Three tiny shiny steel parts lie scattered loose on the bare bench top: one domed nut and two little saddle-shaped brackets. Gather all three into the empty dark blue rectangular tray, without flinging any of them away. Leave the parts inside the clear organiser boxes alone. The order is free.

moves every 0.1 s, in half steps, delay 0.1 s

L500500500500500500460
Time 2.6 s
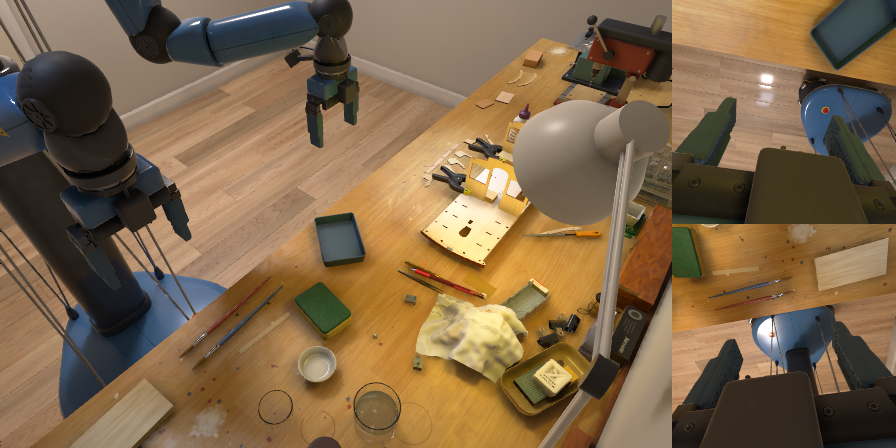C546 R435607342500600500434500425094e362573362 L495629443500600500433500425094e416579451

R508488494499500498500 L506494488499498498460
R521470483497502495500 L516484468498496496460
R533452471497504490500 L526472448496494495460
R543438460496506487500 L535464430495494494467
R547428455495508485500 L541460423494492492500
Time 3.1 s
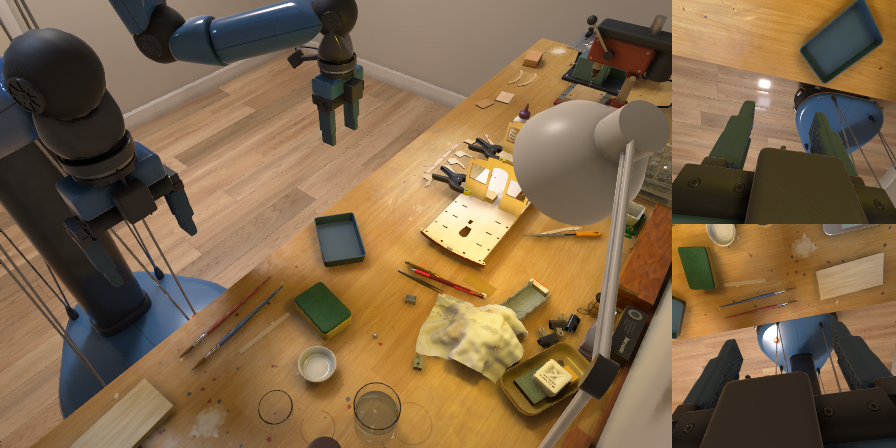C546 R441599338506600498432502427094e365570361 L500625434503600498436500423054e419579450

R548424453494506483500 L542460420494490492500
R544422452494506483500 L541458418494492492500
R540420454494506483500 L541458418494492492500
R535428461495506485500 L541458418494490492500
R527442467497506488500 L541458418494492492500
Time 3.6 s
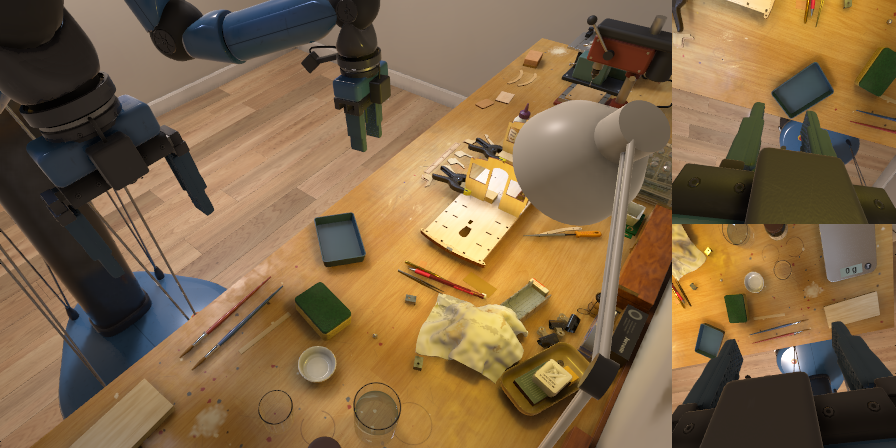C546 R454576324522597492428510431094e377561353 L512612409512599493444501417040e432573440

R516464479 L542456420493492490500
R507486492498500496500 L542456420493490490500
R502498499499500498500 L542458420496490491500
L542458420496492491500
L541456418493492490500
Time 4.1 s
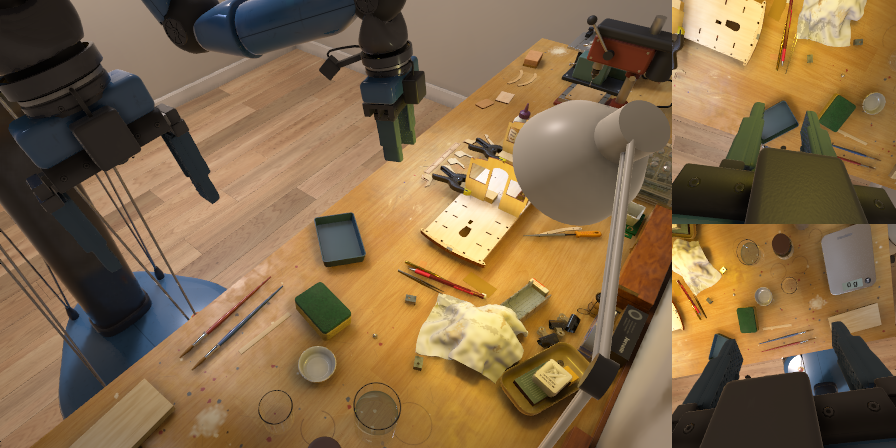C546 R457571321525596490428512432094e379559351 L524601387521597490451501413040e443563428

L540456421494492492500
L536462432495492494500
L529470444495494494500
L518480463496496495500
hold
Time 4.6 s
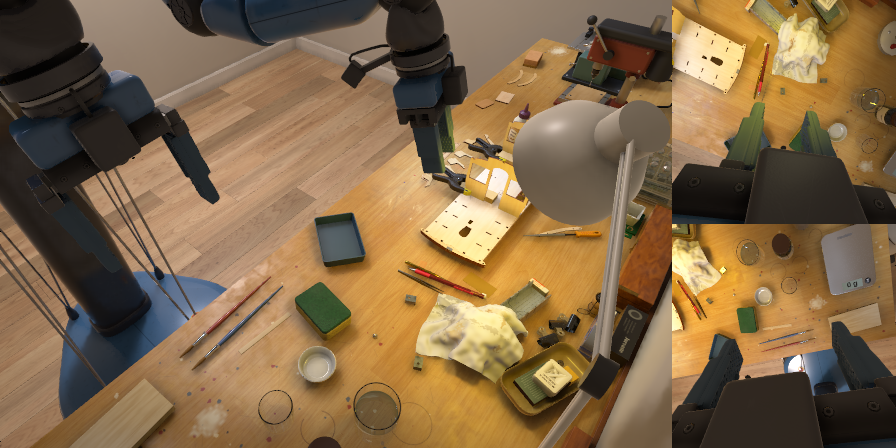C546 R457571321525596490428512432094e379559351 L533592369527595487457500410040e451553418

hold
L499500503
hold
hold
R499504498 L500504500
R499512498e500514500 L500512500e498514501
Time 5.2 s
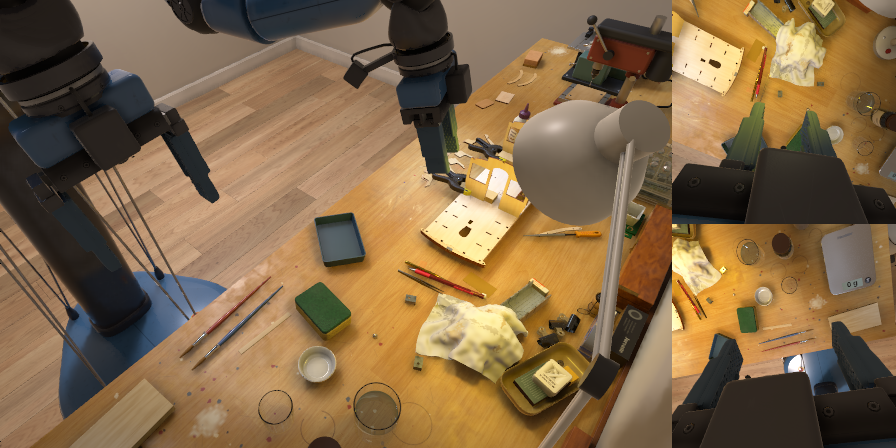C546 R456571321525596490428512432094e379559351 L533591369528595487457500410040e451553418

R498522501e500524500 L498522501e500526500
R498528501e500530500 L498528501e500532500
R500534500e500534500 L500534500e500536500
R500542500e500540500 L500542500e500540500
R500550500e496544502 L500550500e498542501
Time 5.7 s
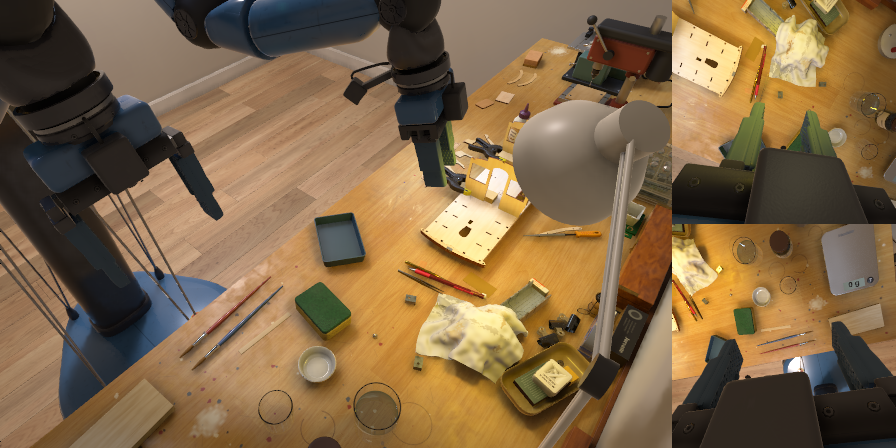C546 R456578321525596490428512432094e379565351 L533598369528595486457500410040e451560419

R500546500e496542502 L500546500e498542501
R500542500e498542501 L500542500e498542501
R500538500e500540500 L500538500e500542500
R498540501e500540500 L498538501e500542500
R498540501e500540500 L500538500e500540500
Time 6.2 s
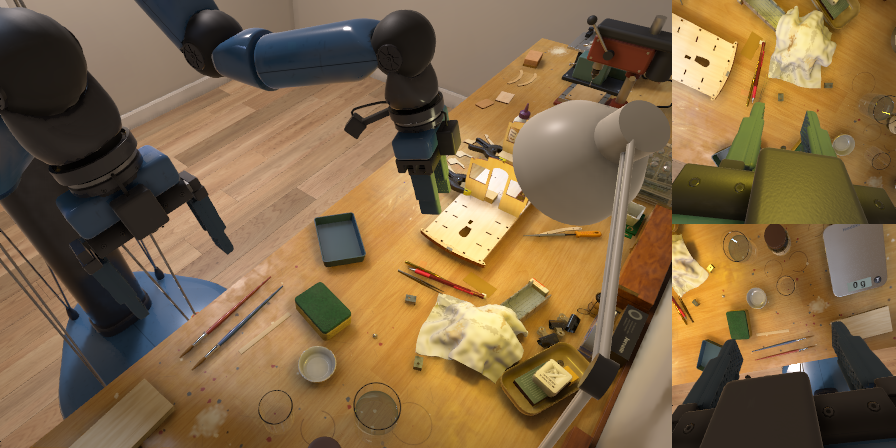C546 R456592321525596490428512432094e379580351 L533612369528595487457500410040e451574419

R500540500e500540500 L500542500e500540500
R500538500e500540500 L500538500e500540500
R500540500e500540500 L500540500e498542501
R500538500e500540500 L500538500e500542500
R498540501e500540500 L498540501e500542500
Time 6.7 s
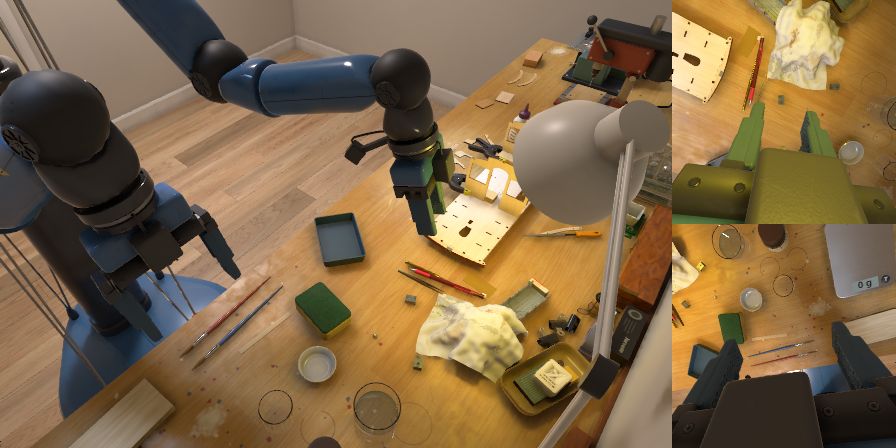C546 R456604321525596490428512432094e379591351 L533624369528595487457500410040e451585419

R498538501e500540500 L500538500e500540500
R500538500e500540500 L500536500e500540500
R500538500e500540500 L500538500e500542500
R500542500e500542500 L498542501e498542501
R500540500e500540500 L498540501e498542501
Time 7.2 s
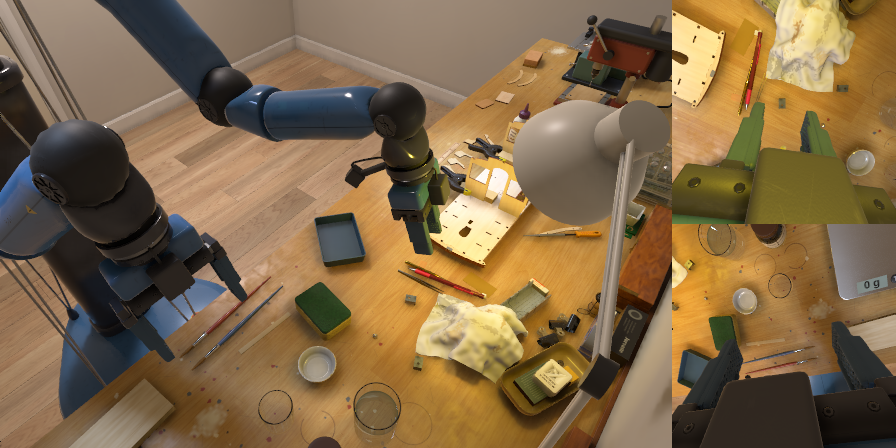C546 R456615321525596490428512432094e379602351 L533635369528595487457500410040e451597419

R498538501e500540500 L500538500e500540500
R498538501e500540500 L500540500e500540500
R500540500e500540500 L500540500e500540500
R500540500e500540500 L500538500e500540500
R500540500e500540500 L500538500e500540500
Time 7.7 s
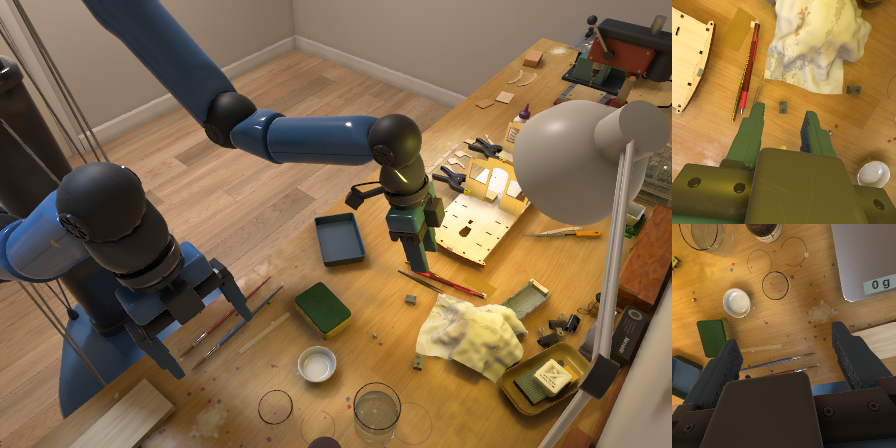C546 R456625321525596490428512432094e379611351 L533645369528595487457500410040e451605419

R500538500e500540500 L500538500e500540500
R500540500e500540500 L498540501e498542501
R498538501e500540500 L498538501e498542501
R498538501e500540500 L500540500e500540500
R501536502e502538499 L500536500e500540500
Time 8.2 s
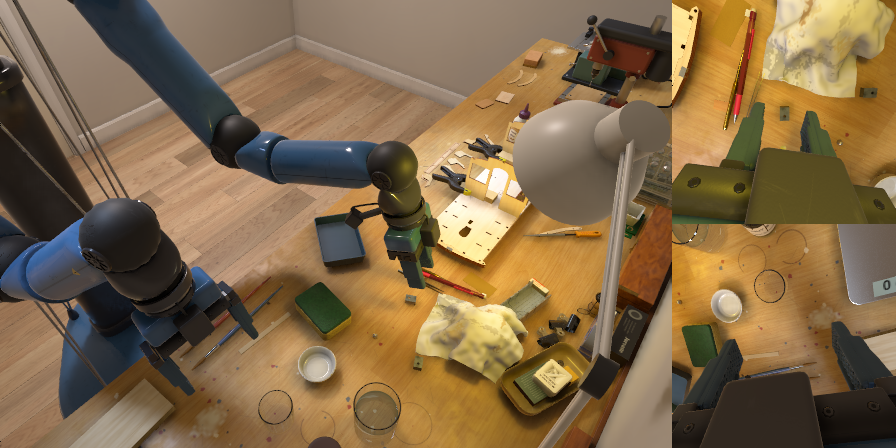C546 R456636321525596490428512432094e379623351 L533656369528595487457500410040e450617419

R501530502e504536498 L500530500e502540499
R500522500e504528498 L500520500e502530499
R500512500e502516499 L500512500e500516500
R498504501
L498502501
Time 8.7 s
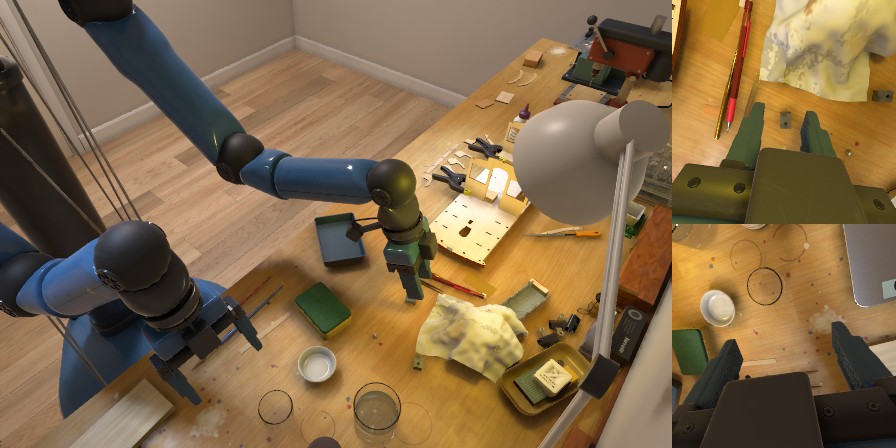C546 R457644321525596490428512432094e380631351 L533664369528595487457500410040e451626418

hold
hold
hold
L492516497500488496489
L485532496499476494500
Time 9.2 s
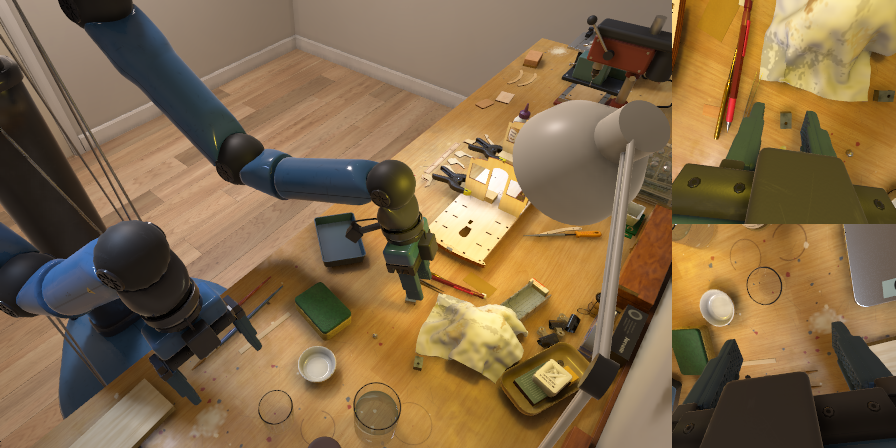C546 R456644321525596490428512432094e379631351 L533664369528595487458500409040e451626418

L488534497498476496500
L496530500498482496500
R500500500 L498524501499490498500
L498516501
L500508500
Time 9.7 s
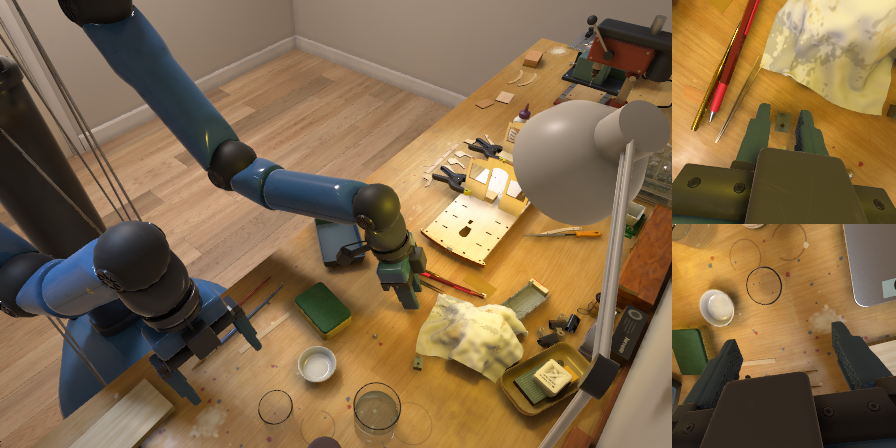C546 R456644321525596490428512432094e379631351 L531673369533594491474500403029e446629418

hold
hold
L500498500500500500481
hold
L498500501
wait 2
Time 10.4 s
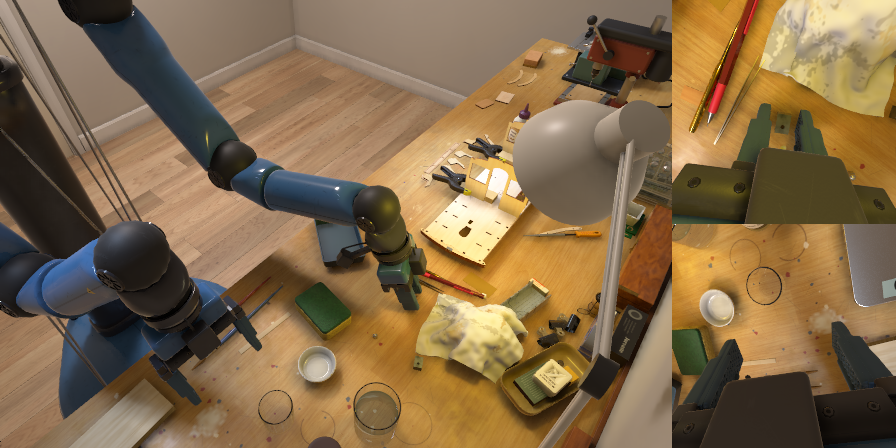C546 R456644321525596490428512432094e379631351 L531673369533594491474500403020e446629418

L500500500
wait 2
L500482500
L498462501
L486446513
L472440529
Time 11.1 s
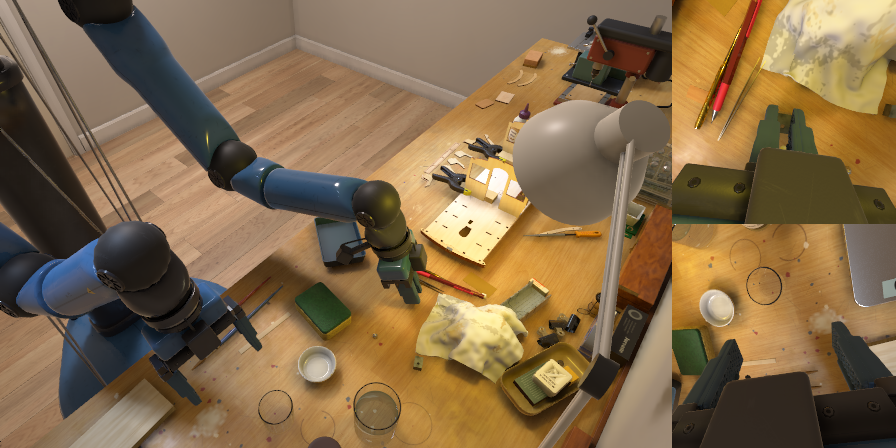C546 R456644321525596490428512432094e379631351 L531669369533594491474500404014e446629418

L453456551
L437478568
L429494578
L427500579
L428508577
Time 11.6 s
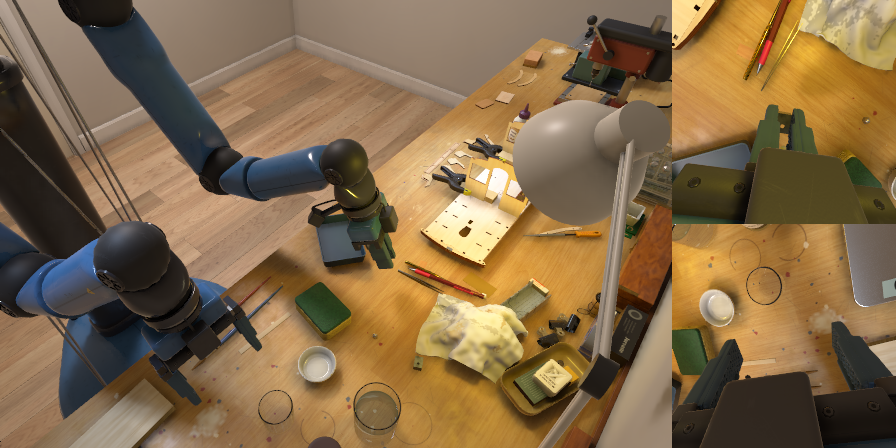C546 R456644321525596490428512432094e379631351 L515659386533594491474500404014e433642430

L433514572
L448522558
L464526540
L481518520
L495506507
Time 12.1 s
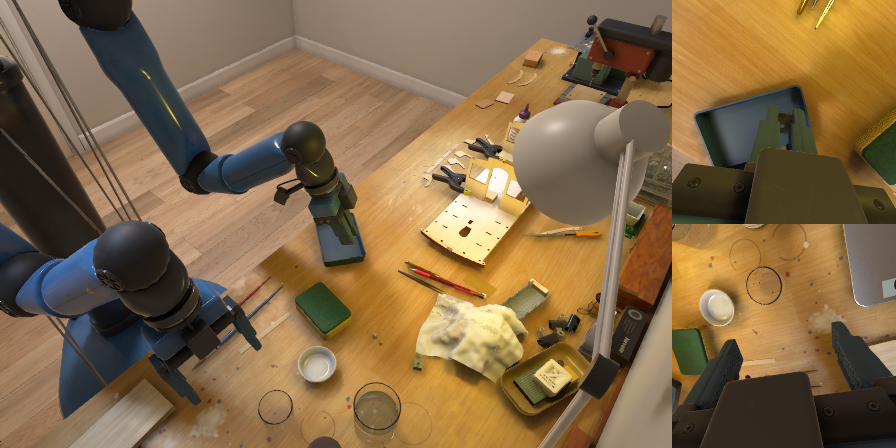C546 R456644321525596490428512432094e379631351 L501664400533594491474500404014e422649439

hold
hold
L502514499
L502528499
L502530499499500498500
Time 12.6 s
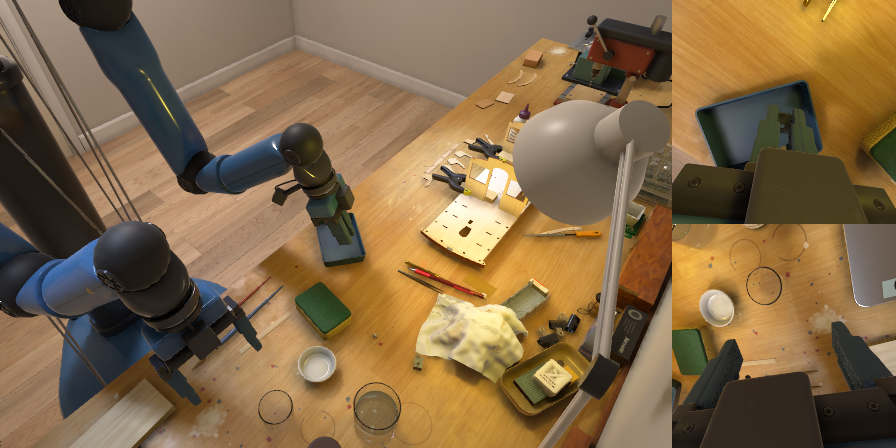C546 R456644321525596490428512432094e379631351 L501667401533594491474500403014e420650440

L500526500
L500520500
L500512500500500500510
L500506500
hold
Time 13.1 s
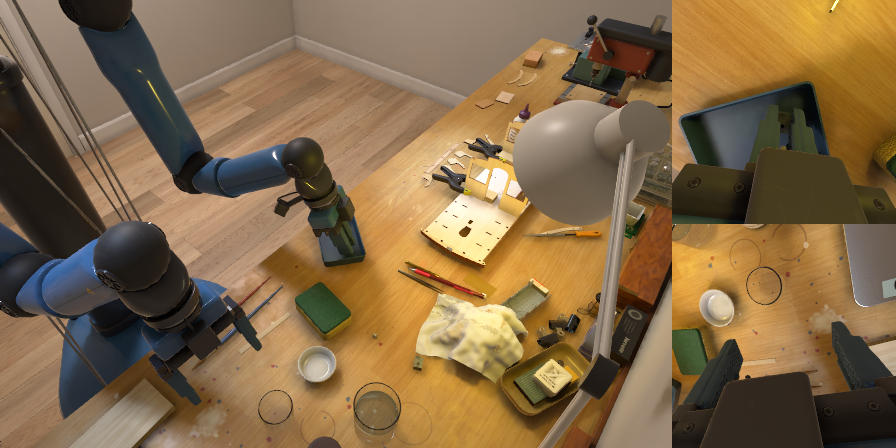C546 R456644321525596490428512432094e379631351 L501672401533594491474500403014e418651441

hold
hold
hold
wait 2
L500476500
L500452496500500500516
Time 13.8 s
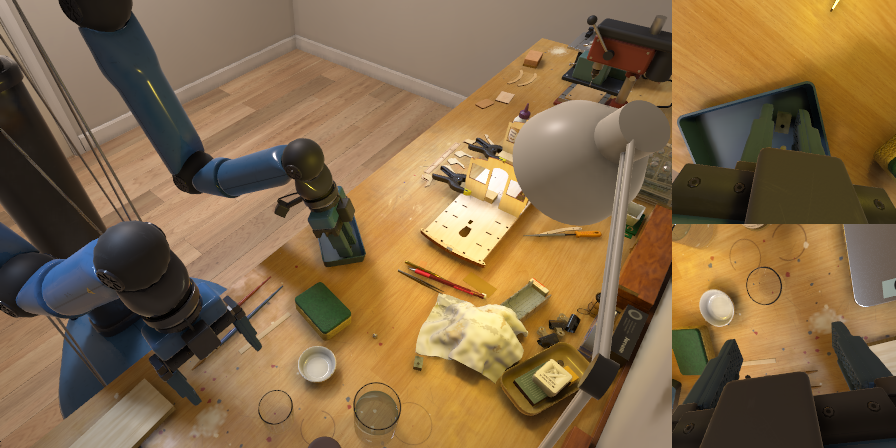C546 R456644321525596490428512432094e379631351 L501672401533594491474500403024e418651441

L511442472
L523446447499500498500
L531464425
L534484413499500498500
L537494409500500496500
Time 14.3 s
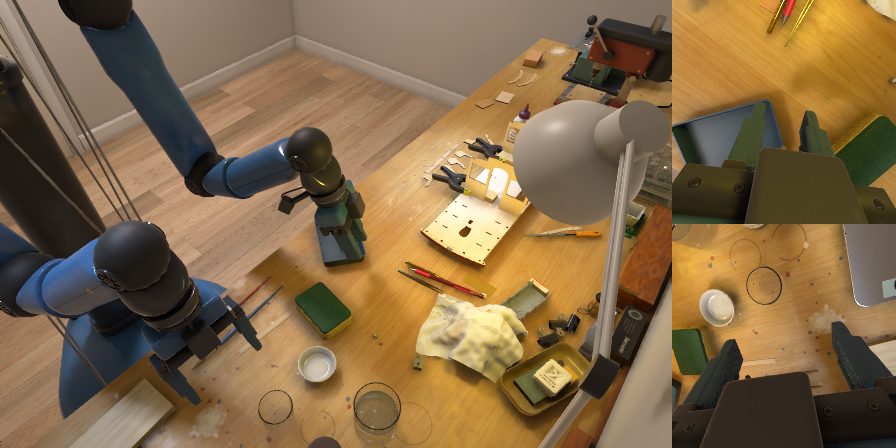C546 R456644321525596490428512432094e379631351 L507660388534593491474500403040e427646433

L538498409
L538500409498500496500
L538498409
L538500409498500496500
L538500409
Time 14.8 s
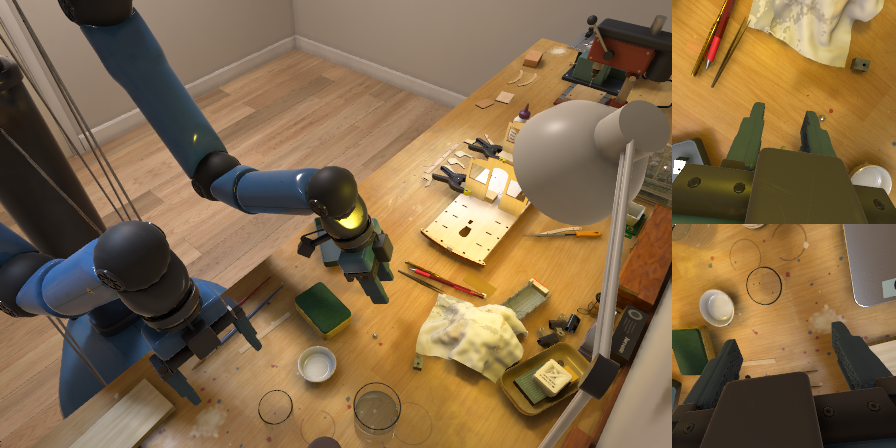C546 R456644321525596490428512432094e379631351 L517659362537593491474501403040e438635418

L537504409498502496500
L536506414
L530512428496500497500
L521514446
L511510472499500498500
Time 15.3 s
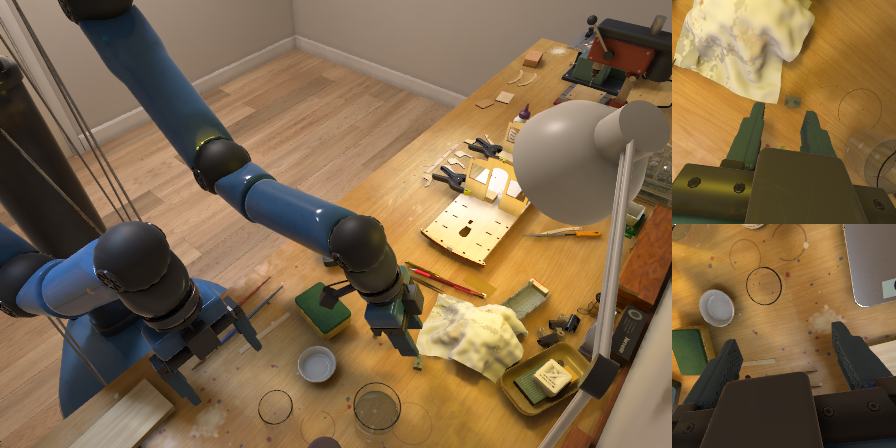C546 R456644321525596490428512432094e379631351 L527662338539592490474500403040e448615401

hold
L500502500
hold
hold
L508518498500502500490
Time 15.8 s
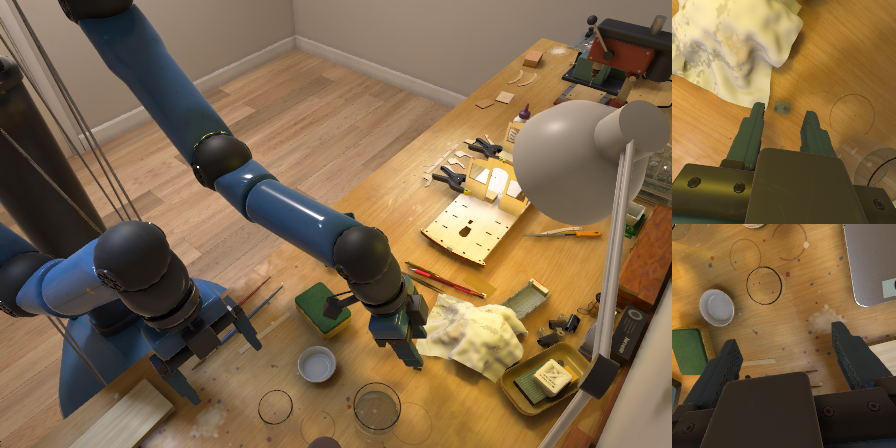C546 R456644321525596490428512432094e379631351 L528662337539591490474500404040e448614400

L514536498500504500500
L513536498
L506530499497502499500
L502524499
L500516500500502500500
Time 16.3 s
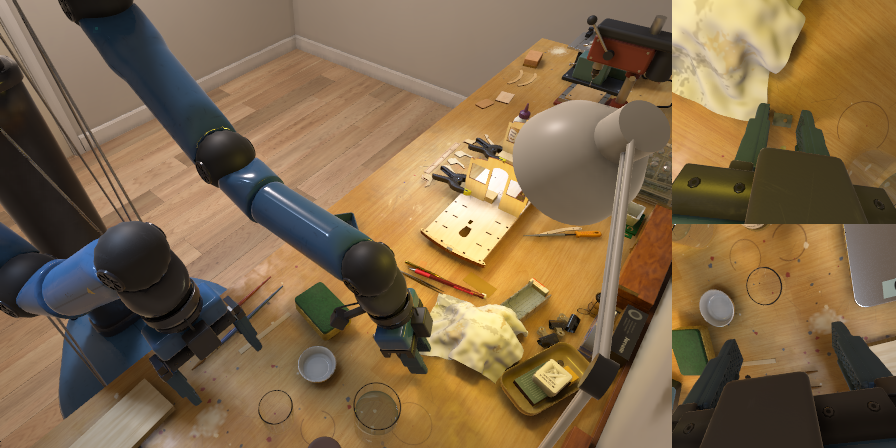C546 R456644321525596490428512432094e379631351 L530671337539591488472499404030e450611400

L500506500
hold
hold
L499500503500500500486
hold
L500500500
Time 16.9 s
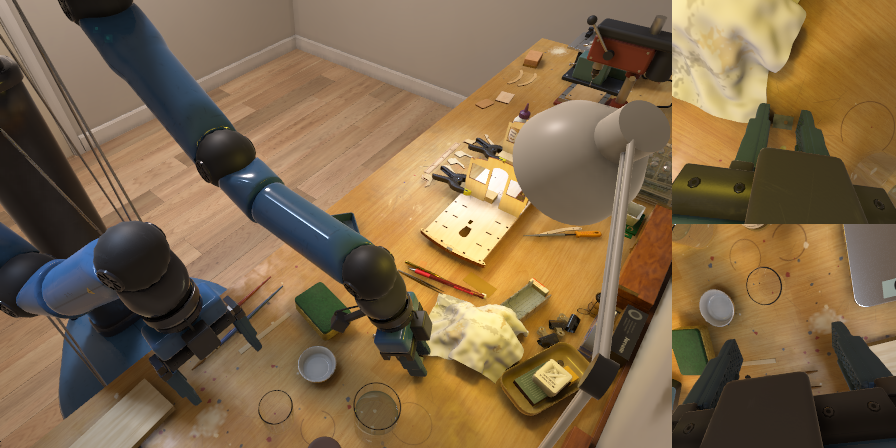C546 R456644321525596490428512432094e379631351 L530673337539591488471500404028e450611400

hold
hold
hold
L498480501
L497460504
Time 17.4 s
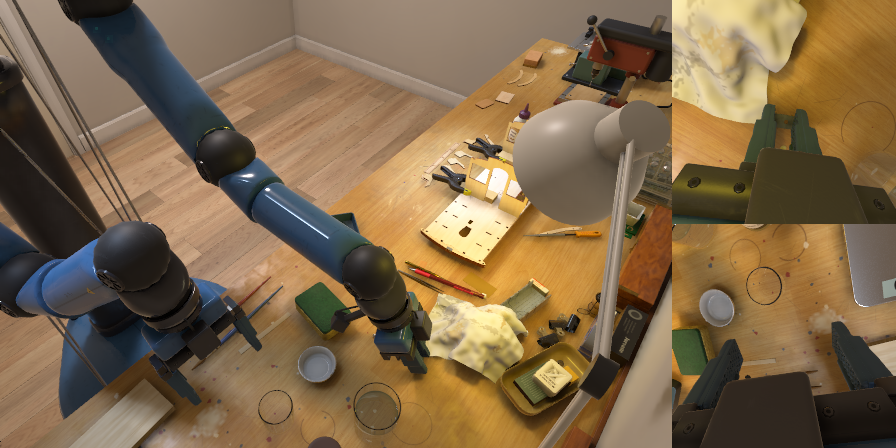C546 R456644321525596490428512432094e379631351 L530671337539591488471500404019e450611400

L492446520
L483444544
L472460571
L462482591
L457494600
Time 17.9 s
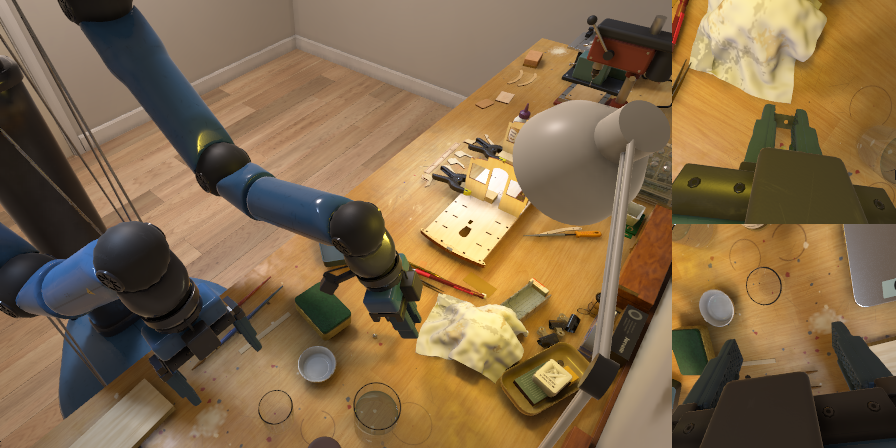C546 R456644321525596490428512432094e379631351 L524659351539591487471499404019e443627410

L458500602
L458502602
L460502601
L461502603
L459502604
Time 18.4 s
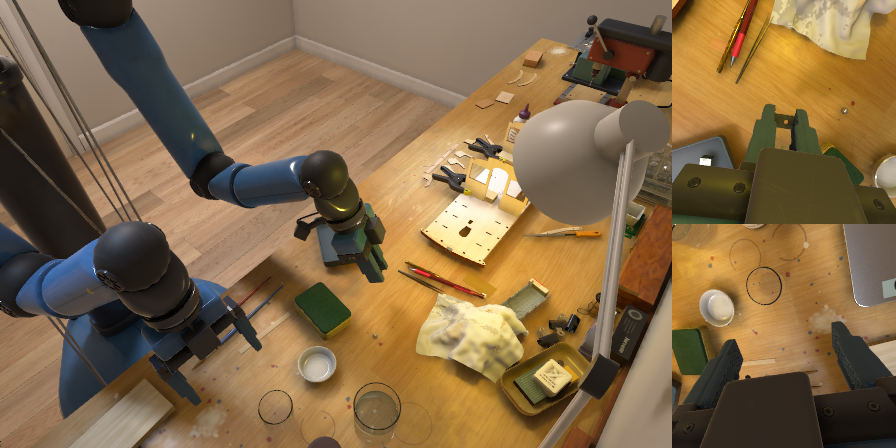C546 R456644321525596490428512432094e379631351 L514659376539591487471499404019e434640424

L458502602
L459502599
L461506599
L463512593
L469522575
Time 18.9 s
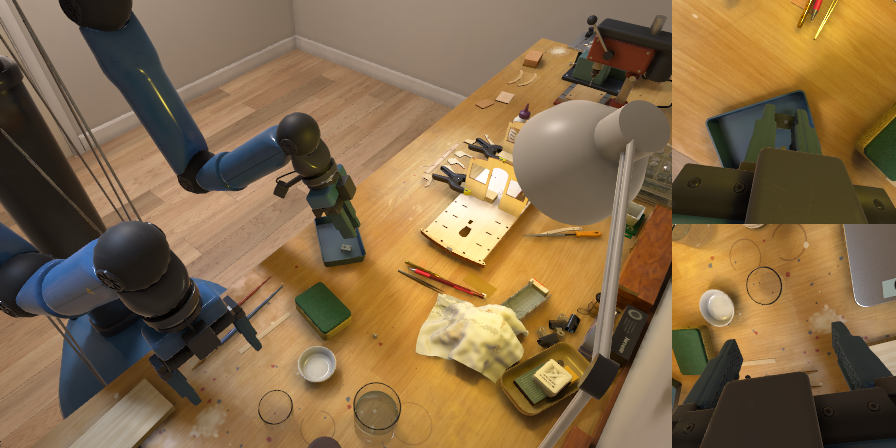C546 R456644321525596490428512432094e379631351 L502660404539591487471499404019e421650440

L478526552
L489518528
hold
hold
hold
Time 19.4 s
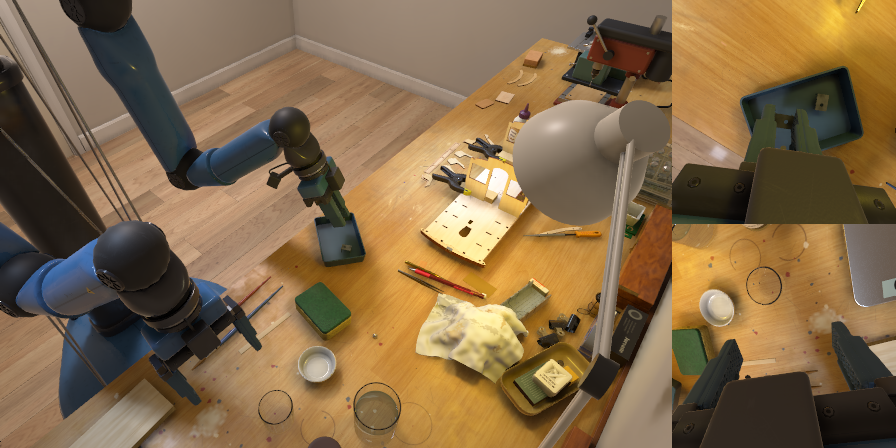C546 R456644321525596490428512432094e379631351 L498664414539591488471500404019e412653446

L501514502
L501526502
L500528500
L500524500
L498518501
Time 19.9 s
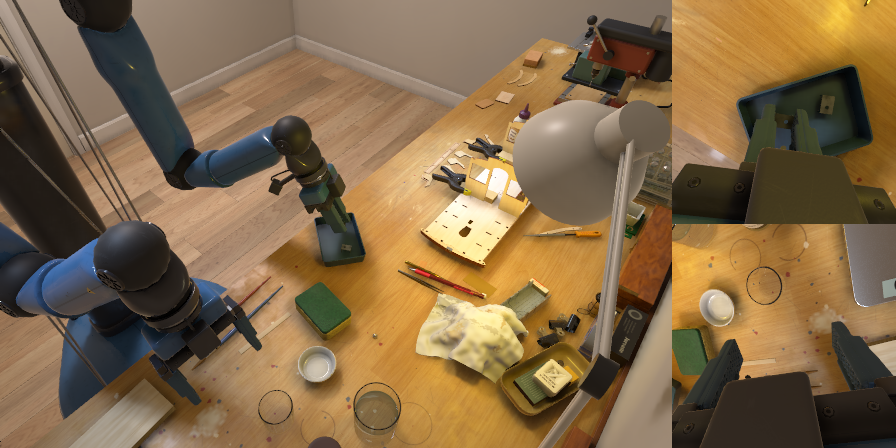C546 R456644321525596490428512432094e379631351 L499669414539591488471500404019e410653447

L498512501502498499510
L500506500
L500502500500500500500
hold
hold
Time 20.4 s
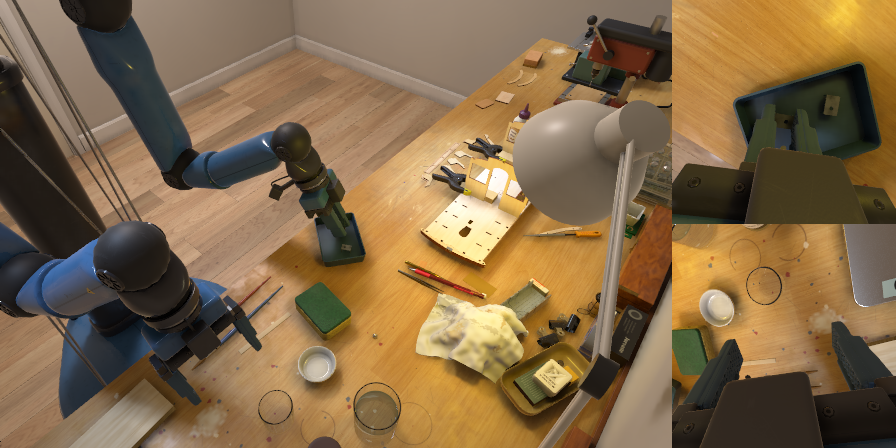C546 R456644321525596490428512432094e379631351 L499672414539591489471500404019e409653448

L500498500
hold
hold
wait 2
L500474500
L501448493500500500503
